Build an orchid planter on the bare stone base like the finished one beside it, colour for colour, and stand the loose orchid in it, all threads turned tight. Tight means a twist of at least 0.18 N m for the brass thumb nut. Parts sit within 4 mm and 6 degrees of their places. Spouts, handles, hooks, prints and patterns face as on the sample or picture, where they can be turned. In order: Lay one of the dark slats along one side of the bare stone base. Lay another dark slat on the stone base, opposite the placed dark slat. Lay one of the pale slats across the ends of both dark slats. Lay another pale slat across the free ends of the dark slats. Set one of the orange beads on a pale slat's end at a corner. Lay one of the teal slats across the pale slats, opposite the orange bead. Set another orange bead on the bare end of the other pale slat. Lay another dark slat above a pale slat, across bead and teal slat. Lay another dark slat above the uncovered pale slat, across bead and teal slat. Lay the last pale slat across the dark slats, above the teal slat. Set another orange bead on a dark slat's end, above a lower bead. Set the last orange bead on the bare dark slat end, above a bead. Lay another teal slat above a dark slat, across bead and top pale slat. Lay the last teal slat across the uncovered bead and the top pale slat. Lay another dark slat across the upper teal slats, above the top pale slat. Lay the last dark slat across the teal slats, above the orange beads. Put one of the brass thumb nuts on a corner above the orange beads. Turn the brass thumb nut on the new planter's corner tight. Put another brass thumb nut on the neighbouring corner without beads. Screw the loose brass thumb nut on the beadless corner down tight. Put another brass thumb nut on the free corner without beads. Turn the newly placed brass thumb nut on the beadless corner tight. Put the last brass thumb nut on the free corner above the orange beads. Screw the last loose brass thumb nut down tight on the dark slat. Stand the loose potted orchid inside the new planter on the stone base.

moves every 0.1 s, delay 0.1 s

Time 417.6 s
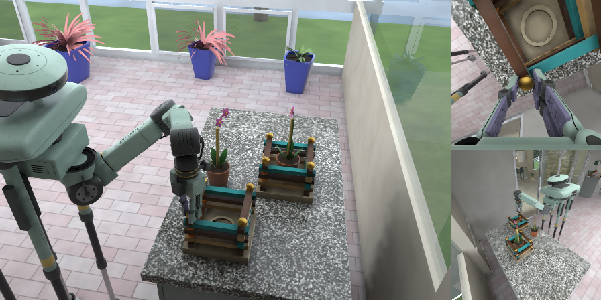C536 R474703449500600501578500438024e451674529

R500500500499554500500e509515497
R500500500499555501500e500501501
R500500500500555500500e500500501
R500500500500556500500e500500501
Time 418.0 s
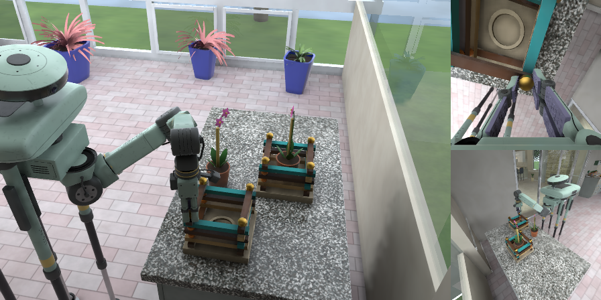C536 R474703449500600500498500400024e455680528

R500500500500555500500e501502500
R500500500500555500500e500501500
R500500500500555500500e498497501
R500500500500556500500e499499501
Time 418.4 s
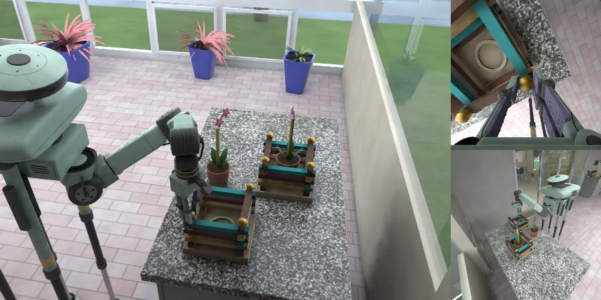C536 R474703449500600500425500433024e455680528

R500500500500556501500e501501500
R500500500500556501500e501501499
R500500500500556500500e502503499
R500500500500556500500e500501500
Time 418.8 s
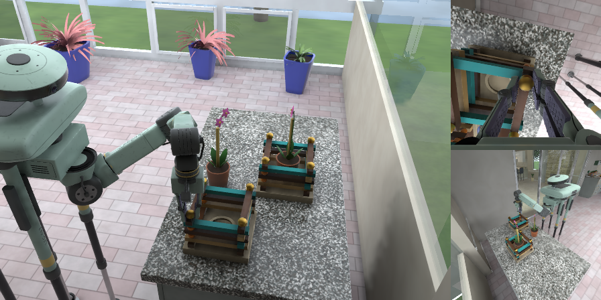C536 R474703449500600500401500510024e455680528

R500500500500555500500e498497501
R500500500500555500500e500500500
R500500500500555500500e500499499
R500500500500555500500e501501499
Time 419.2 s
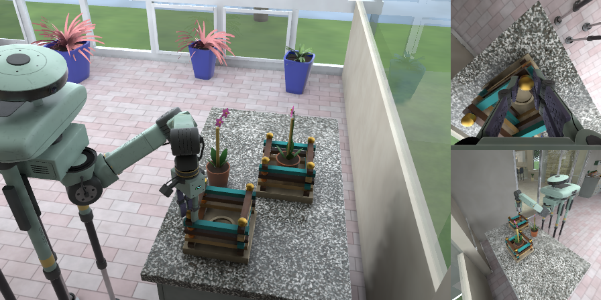C536 R474703448500600500439500579024e455680528

R500500500500556500500e501501499
R500500500500555500500e500500499
R500500500501555500500e500499499
R500500500501555500500e499498500
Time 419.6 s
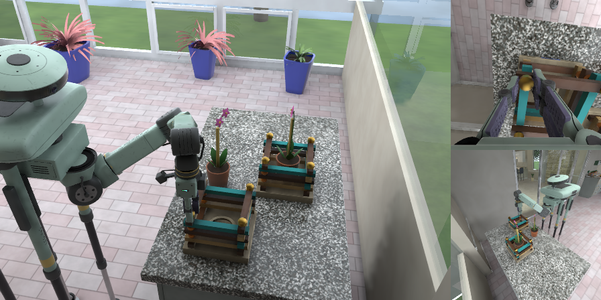C536 R474703448500600500517500599024e455681528

R500500500500556500500
R500500500500556500500e508512495
R500500500500552500500e505506496
R500500500500533500500
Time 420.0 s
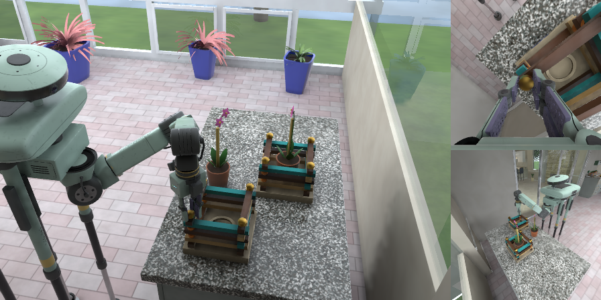C536 R474703448500600500578500563024e457683527

hold
hold
hold
R500500500500495500510
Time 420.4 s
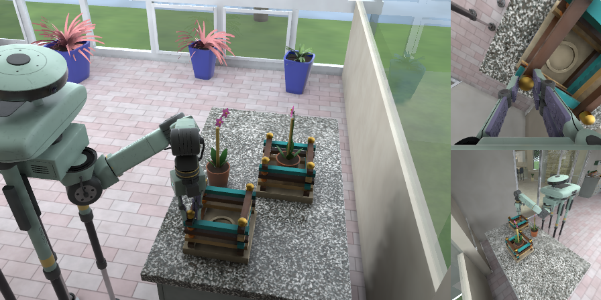C536 R474703448500600500593500538024e458684527

R500500500500487500507
R500500500500471500500e491486505
R500500500500454500500
R500500500500447500500
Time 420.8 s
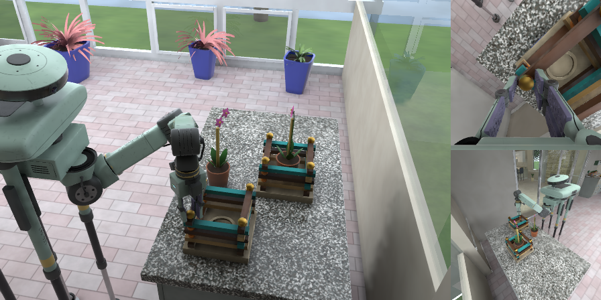C536 R474703448500600500576500565031e456681528

R500500500500446500500e483476505
R500500500500444500500e487482503
R500500500500444500500e494493501
R501500500500445500500e499499500
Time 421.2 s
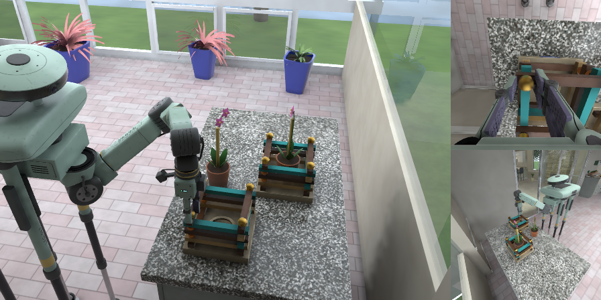C536 R474703448500600500515500599031e450672530

R501500500500444500500e500500501
R500500500500446500500e500500501
R500500500500445500500e500501501
R500500500500444500500e502504501
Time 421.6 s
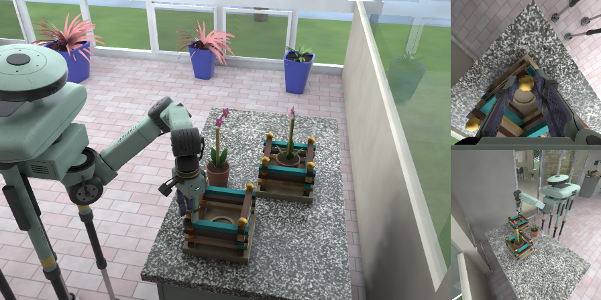C536 R474703448500600500430500572031e449672530

R500500500500445500500e499500501
R500500500500445500500e498498501
R500500501500445500500e501502501
R500500501500444500500e499499501
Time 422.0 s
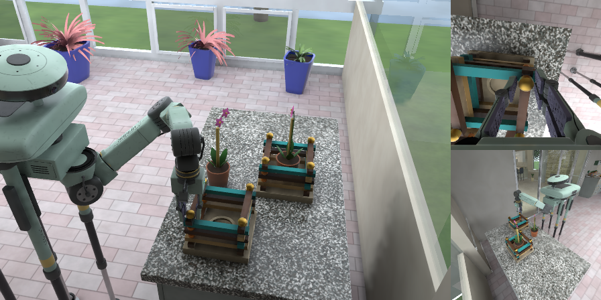C536 R474703448500600500400500509031e449672530

R500500500500445500500e498497500
R500500500500444500500e501501499
R500500500500445500500e503504499
R500500500500444500500e499499500
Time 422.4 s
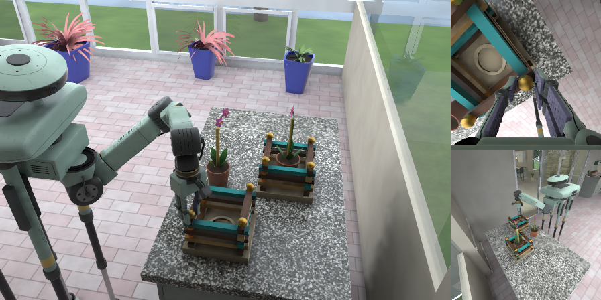C536 R474703449500600500434500425031e449672530

R499500500500445500500e499498500
R499500500501445500500e501501499
R500500500501444500500e501501499
R500500500500445500500e500500500
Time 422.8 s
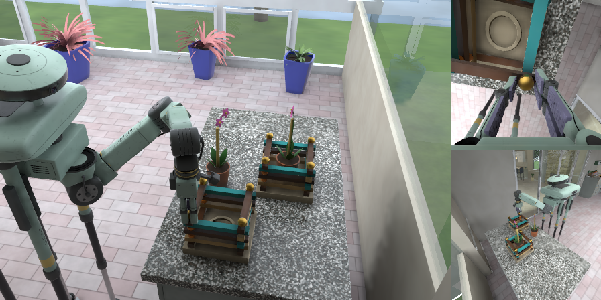C536 R474703449500600500509500400031e449672530

R500500500500444500500e500500501
R500500500500445500500e500499500
R500500499500445500500e500499500
R500500499500444500500e493491500
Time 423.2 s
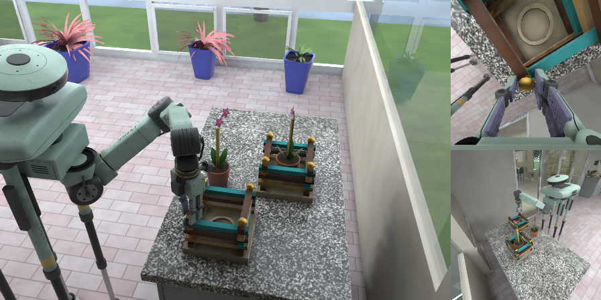C536 R474703449500600500579500439031e449672530

R500500500500448500500
R500499501500467500500
hold
R500501500500498500500
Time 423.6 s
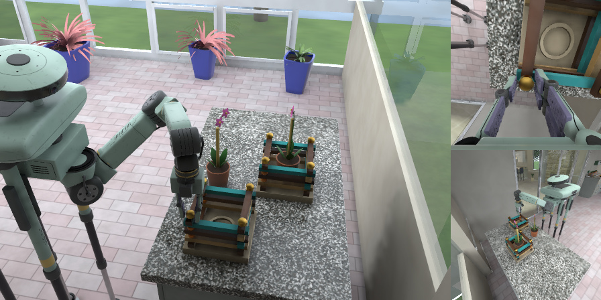C536 R473703449500600500600500495031e445666530

hold
R500500500
R500499500500501500491
R500500500500505500500
R500500500500513500500
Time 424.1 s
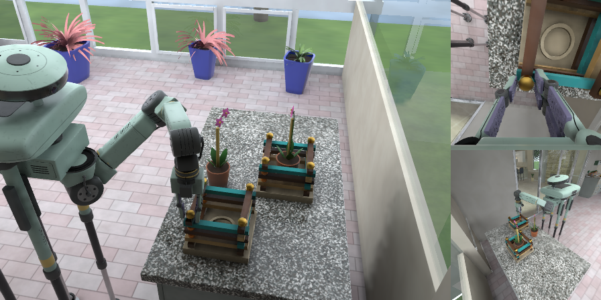C536 R474703449500600500600500495031e445666530

R500500500500530500500e513516499
R500500500500546500497
R500500500500553500500
R500500500500554500500
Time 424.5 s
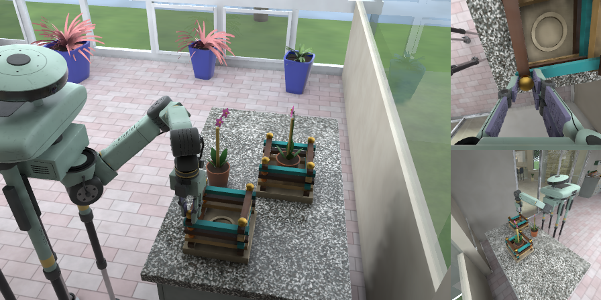C536 R474703449500600500589500454024e449672530

R500500500500555500500
R500500500500555500500e508512497
R500500500500555500500e502503500
R500500500500556500500e502503500
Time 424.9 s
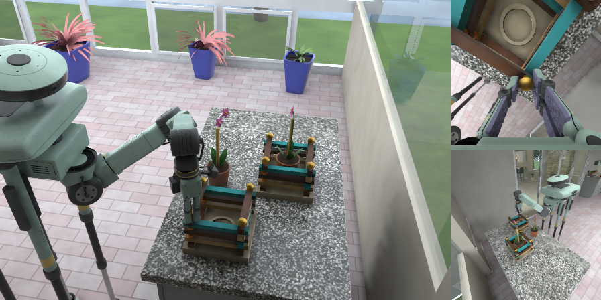C536 R474703449500600500529500404024e455680528

R500500500500555501500e500501500
R500500500500556501500e501502500
R500500500500555500500e500500500
R500500500500556500500e498497501
